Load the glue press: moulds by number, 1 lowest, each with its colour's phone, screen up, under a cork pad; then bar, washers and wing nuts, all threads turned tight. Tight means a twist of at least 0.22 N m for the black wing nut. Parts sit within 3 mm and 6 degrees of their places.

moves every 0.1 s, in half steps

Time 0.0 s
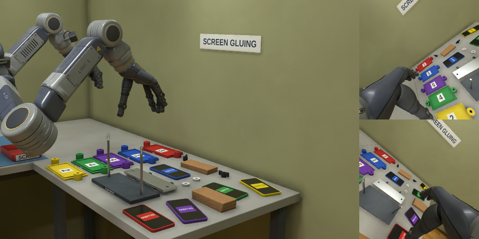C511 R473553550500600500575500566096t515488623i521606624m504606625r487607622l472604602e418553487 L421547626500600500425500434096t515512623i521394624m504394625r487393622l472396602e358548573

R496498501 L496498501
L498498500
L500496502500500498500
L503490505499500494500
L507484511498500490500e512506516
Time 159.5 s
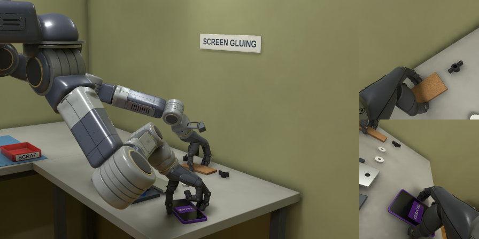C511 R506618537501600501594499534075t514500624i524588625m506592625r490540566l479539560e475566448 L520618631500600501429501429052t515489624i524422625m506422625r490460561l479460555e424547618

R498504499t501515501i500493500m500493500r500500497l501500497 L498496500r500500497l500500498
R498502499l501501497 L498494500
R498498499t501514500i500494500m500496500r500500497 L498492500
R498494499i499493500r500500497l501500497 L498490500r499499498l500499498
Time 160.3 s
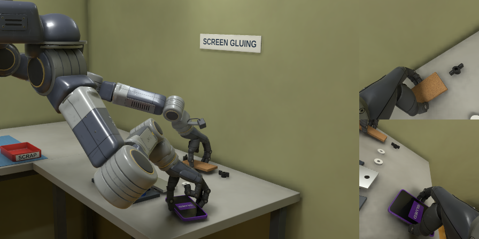C511 R506615536501600500594499534067t514505625i524586626m506587625r490540559l479540554e475565448 L520614631500600501429501429052t515489624i524422625m506422625r490459557l479459551e423545620

R498466500 L496476501
R498478500 L498484499
R498492500r499501499l500501499
hold
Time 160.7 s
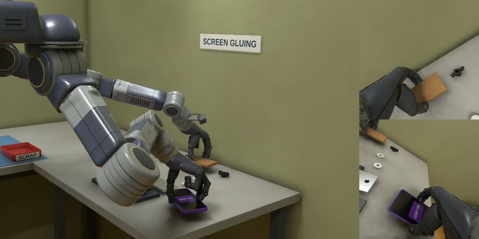C511 R506610536501600500594499534067t514505625i524586626m506587625r490541557l479541552e476564448 L520611631500600501429501429052t514488624i524422625m506422625r490458556l478458551e423544621

hold
R497484515500498500500r500501499l500501499 L486492501
R498466533500496500500 L474482502
R497450556500492498500e550494556 L462472505498502500500
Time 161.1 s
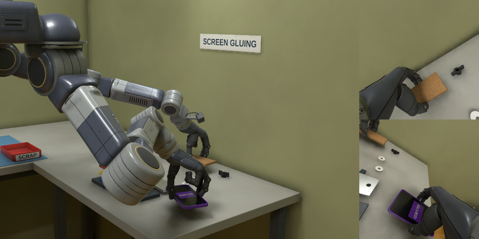C511 R506607540501600501593499535067t514505625i524586626m506587625r490542556l478542551e479565451 L518609631501600501429501429052t514488624i524422625m506422625r490458556l478458551e421543624

R499440572500490498500e563488573 L454466505498504500500
R494434576500490500500e563484582 L448462504500504500500
R485430574500490500500e557478585 L445460503500504500500
R474426570500488500500e552472586 L445458503500504500500
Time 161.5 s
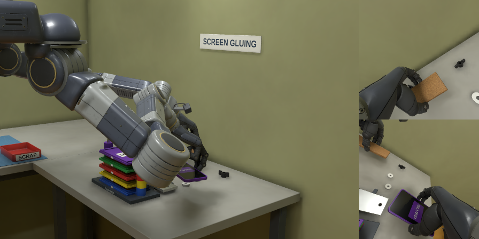C511 R505593556501600500591499542067t514505625i524586626m506587625r490542556l478542551e492561468 L507602632501600501427501431052t514488624i524422625m506422625r490458556l478458551e411541633

R463428567500488498500e546470588 L445458503500504500500
R450436566500490498500e539472592 L447460502500504500500
R440446568502490500500e527472596 L448460504498504500500
R435464571500488500500e517476597 L448462504498504500500
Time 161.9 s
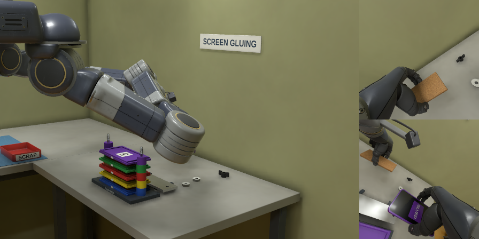C511 R495580571501600500587499550067t514505625i524586626m506587625r490542556l478542551e500555488 L496593632501600501425501433052t514488624i524422625m506422625r490458556l478458551e400539641

R429482573500488500500e505482598 L450462504
R426498569500490500500e493492592 L450462504500504502500
R428512559500490500500e486500579 L451462503
R438518540502490500500e484506553 L455466501500502500500
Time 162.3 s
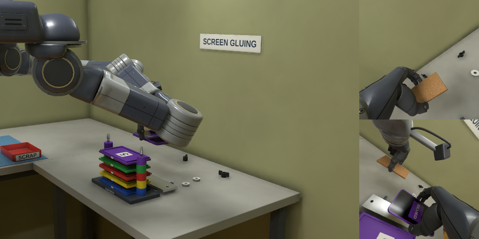C511 R480579586501600500582499557067t514505625i524586626m506587625r490542556l478542551e499552508 L485585634501600501424501435052t514488624i524422625m506422625r490458556l478458551e390536645

R447518519502492500500e485508532 L459470500500504500500
R453514493e489510515 L459470500
R452508472500498500500 L456468498500502500500t502486499r500499499
R449506461500498500500 L452462499500504500500
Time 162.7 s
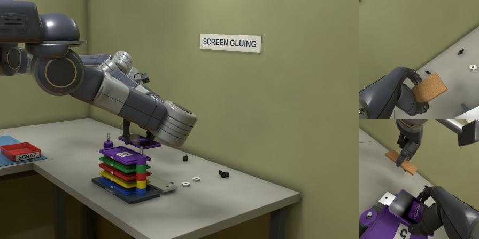C511 R469582586502600500580499560066t514505625i524586626m506587625r490542556l478542551e496555513 L476578634501600501422501437052t515488624i524422625m506422625r490458556l478458551e382533648

R447506457 L451462500e455476511
R457504465 L458470498498502500500e466480506
R472502476 L473480498499502502500
R485500487 L487490499
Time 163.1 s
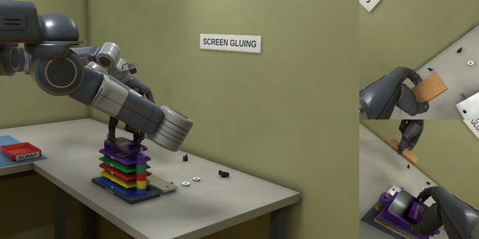C511 R460583579502600501580498560067t514505625i524586626m506587625r490542556l478542551e494558514 L467572634501600500421501438052t515488625i524422625m506422625r490457556l478458551e374529649

R495500495 L496496499
hold
Lt500487499
hold
hold
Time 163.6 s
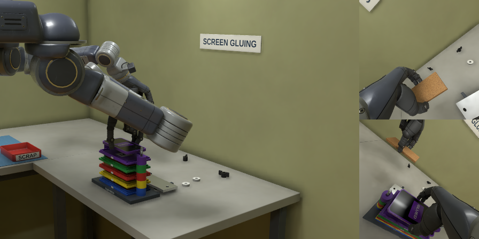C511 R459584578501600500580499560067t514505625i524586626m506587625r490542556l478542551e494558515 L467571634500600500421500439052t515488625i524422625m506422625r490457556l478458551e373529649

hold
hold
R501498496 L501498496
hold
hold
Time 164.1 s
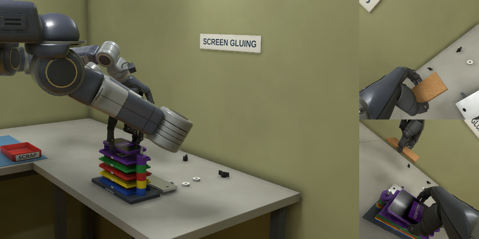C511 R460584578501600500580499560067t514505625i524586626m506587625r490542556l478542551e494558514 L467571634500600500421500439052t515488625i524422625m506422625r490457556l478458551e374529649

L500498498
hold
R500500498
R499512496
R497524497t500508500i500494500m500497500
R497524497t500503500i500498500m500499500e500504492
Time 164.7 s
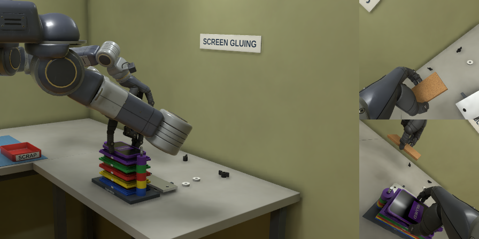C511 R459587578502600500580499560067t514505625i524586626m506587625r490542556l478542551e494559513 L467571634500600500421500439052t515488625i524422625m506422625r490457556l478458551e374529649

R499516496t500499500i500501500m500501500
R500508498t500498500i500502500m500502500
Rt500497500i500503500m500504500
Ri500503500m500503500
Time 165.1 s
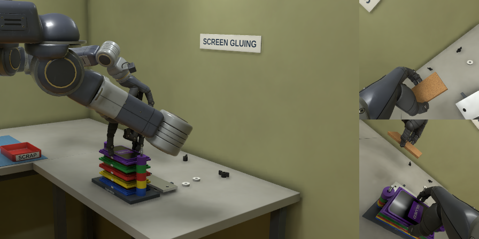C511 R460589578502600500580499560072t514502624i524589626m506590625r490542556l478542551e494560512 L467571634500600500421500439052t515488625i524422625m506422625r490457556l478458551e374529649

L500500498
Rt501500500
Rt500501500
R500496498 L499500494t499488499
R500480498 L499510480t499489499i499505500m500505499
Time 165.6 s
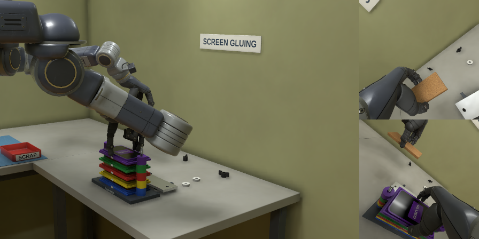C511 R460588578501600500580499560073t514502624i524590626m506591625r490542556l478542551e494560512 L467572633500600500421500439052t514488624i524422625m506422625r490457556l478458551e374529649

R499464496i500501500m500501500r500499502l500499502 L498520466t499490499i500504500
R504454493t500499500i500502500r500499504l500499503e513466513 L499526461t500491499m500504499
R518448489l501498505e528444504 L499526461r500500501l500500501
R539440482r500499506l500499503e542422479 L495520462t501492500
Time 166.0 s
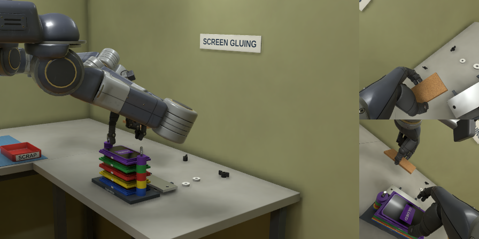C511 R462578576502600500580499560075t514501624i524592626m506592625r490541560l478540555e497553514 L467578626500600500421500439052t514488624i524422626m507421626r490457556l478458551e377532648

R557434474t501500500l501498504e550404451 L491514461i499503500
R571432471r500499505e550390424 L490506459r500500501l501500501
R580434473r500500502l501499503e538396409 L491502455
R586438479r500500502e520430411 L495500444t501492499m500504499r500501501l501501501
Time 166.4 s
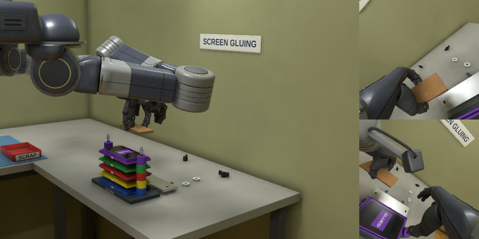C511 R479564571502600500580498560075t515502624i524592626m506592625r490540565l479539558e507531500 L465579616500600500421500439052t514489625i523421626m507421625r490457557l479458552e380534648

R589444487e506468424 L500500430
R586456498l500500501e500486449 L510502413
R576470506500500502500e498494467 L519506401l500500501
R560486517e499498488 L522512404
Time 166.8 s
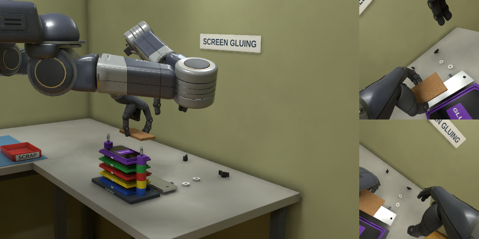C511 R496555572500600500580500560075t515502624i524592626m506592625r490540566l479539560e508526487 L468580597500600500421500439052t515489624i523421626m507421625r490458558l479459553e395535643

R542500523500500500500 L516514414
R525512529 L501512434
R514520534 L484508452
R508530541 L465508459e518506488
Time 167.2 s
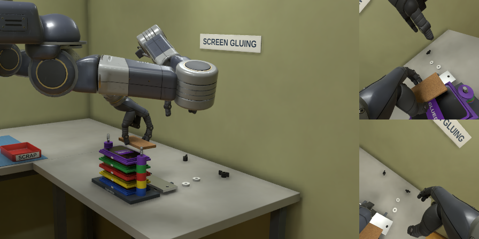C511 R502558577500600500580500561075t515502624i524592626m506592625r490540566l479539560e508527490 L469583585500600500421500438052t515489624i523421626m507421625r490458558l479459553e408538636

R507538546500498500500e497530538 L454508462e512506489
R505536540 L460506469e510506491
R503526528 L470506478e506508492
R499510513 L483502488
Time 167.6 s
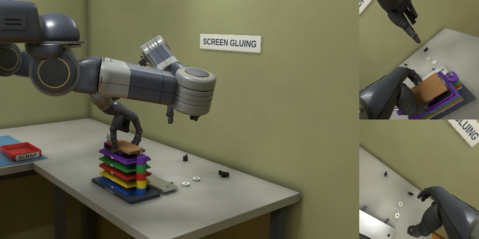C511 R504565586500600499579500561075t515502624i524592626m506592625r490540566l479539560e507531496 L460584578500600500421500439052t515489624i523421626m507421625r490458558l479459553e411539634

R497502503
hold
hold
hold
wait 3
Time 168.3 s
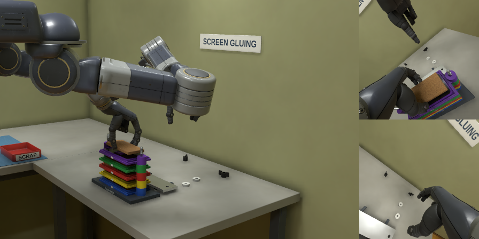C511 R504566586500600500579500561075t515502624i524592626m506592625r490540566l479539560e507532497 L460584578500600500421500439052t515489624i523421626m507421625r490458558l479459553e411539634

R496498501 L496500501
hold
hold
hold
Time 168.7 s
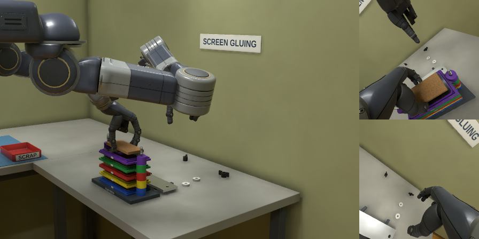C511 R504566586500600500579500561075t515502624i524592626m506592625r490540566l479539560e507532497 L460585578500600500421500439052t515489624i523421626m507421625r490458558l479459553e411539634

L498506500
L497514503t500495500m500503500r500500501
L497514503t500498500i500501500m500501500r500500501
R498498499 L496510501t500501500i500499500m500499500r500500499
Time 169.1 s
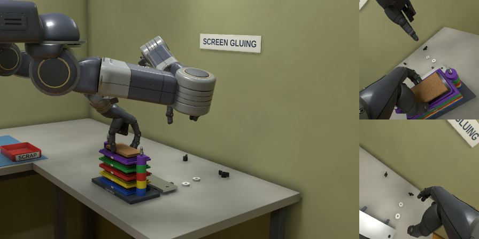C511 R504566586500600500579500561075t515502624i524592626m506592625r490540566l479539560e507532497 L460587578500600500421500439053t515489624i523421626m507421626r490458559l479459553e410541634

Lt500502500i500497500m500498500r500500499
Lt500503500i500496500m500496500
Lt500504500i500495500m500495500
Lt500503500i500495500m500493500r500500502l500501502
